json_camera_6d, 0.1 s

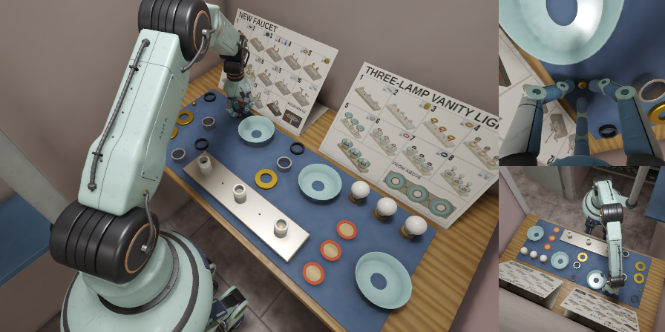R -39 -212 991, 4 57 82, -99 -9 11, 26, tips 0 -22 147, 18 10 146, -18 10 146. Base. Camera 743, -4 -57 -82
{"arm": {"position": [-0.039, -0.212, 0.991], "rotation": [-0.138, 0.813, -0.565, -0.990, -0.091, 0.111], "gripper": 0.026, "thumb": [0.000, -0.022, 0.147], "index": [0.018, 0.010, 0.146], "middle": [-0.018, 0.010, 0.146]}, "base": [0.000, 0.000, 0.000]}

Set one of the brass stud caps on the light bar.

{"arm": {"position": [-0.040, -0.201, 1.007], "rotation": [-0.138, 0.814, -0.564, -0.990, -0.091, 0.112], "gripper": 0.027, "thumb": [0.000, -0.022, 0.147], "index": [0.018, 0.011, 0.147], "middle": [-0.018, 0.011, 0.147]}, "base": [0.000, 0.000, 0.000]}
